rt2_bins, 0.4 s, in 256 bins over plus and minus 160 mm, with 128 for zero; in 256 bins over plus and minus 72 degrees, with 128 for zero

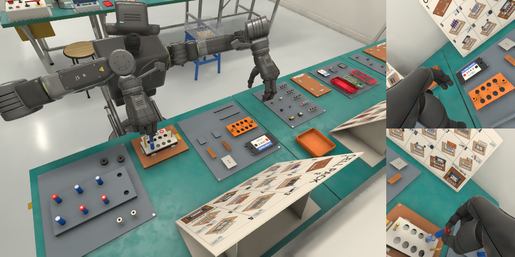R 528 -96 121, 1 0 -100, 100 0 1, 2, tips 15 34 124, 16 58 126, 7 45 63, -10 42 57, -22 42 51. L 553 339 147, 0 0 -100, -100 0 0, 73, tips 15 -3 124, 24 -91 125, 6 -91 125, -10 -41 66, -21 -39 60. Base. Camera 960 -217 639, -55 37 -75, 50 86 5

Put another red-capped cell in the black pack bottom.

0 124 140 98 128 128 128 255 128 128 128 128 128 128 128 128 128 127 129 127 128 128 128 128 128 128 128 128 128 59 128 128 128 128 128 128 128 128 128 128 128 128 128 128 128 128 128 128
